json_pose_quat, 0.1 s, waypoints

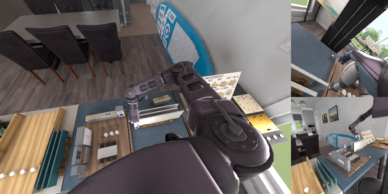R 315 -65 212, -2 2 -100, -94 35 3, 65, tips 13 0 104, 20 78 105, 5 78 105, -8 34 55, -18 32 50. Base. Head -25 58. Camera 114 -31 808, 48 -22 -85, -42 -91 0
{"arm": {"position": [0.315, -0.065, 0.212], "rotation": [0.003, 0.569, -0.822, -0.016], "gripper": 0.065, "thumb": [0.013, 0.000, 0.104], "index": [0.020, 0.078, 0.105], "middle": [0.005, 0.078, 0.105], "ring": [-0.008, 0.034, 0.055], "little": [-0.018, 0.032, 0.050]}, "base": [0.000, 0.000, 0.000], "head": [-0.435, 1.011]}

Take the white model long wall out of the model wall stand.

{"arm": {"position": [0.306, -0.204, 0.192], "rotation": [0.008, 0.580, -0.814, -0.018], "gripper": 0.066, "thumb": [0.013, 0.000, 0.105], "index": [0.020, 0.079, 0.106], "middle": [0.005, 0.079, 0.105]}, "base": [0.000, 0.000, -0.001], "head": [-0.432, 1.012]}
